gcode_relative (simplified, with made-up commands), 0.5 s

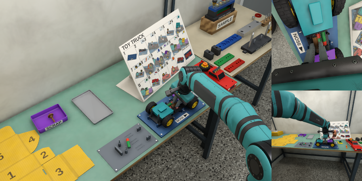R 677 -121 71, 25 5 -97, 94 21 26, 13. Camera -89 504 1098, 64 -33 -70, -47 -88 -1

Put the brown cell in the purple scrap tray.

G91 G1 X10.7 Y28.8 Z32.6 A-0.2 B0.7 C0.0 S7.8
